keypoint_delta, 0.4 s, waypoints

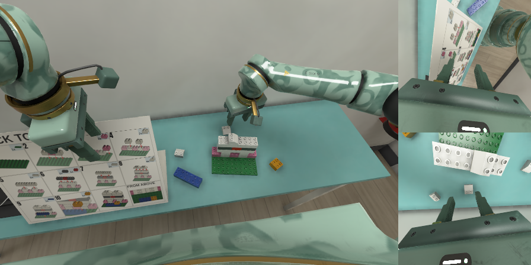R 131 502 374, -4 99 9, -94 -1 -34, 48. L -211 317 178, 0 100 1, 26 1 -97, 48. Base. Head -9 57. Camera 621, 0 84 54, 100 0 0

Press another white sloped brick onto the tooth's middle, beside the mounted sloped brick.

R478565524506499498500500518 L500500500 B500500500
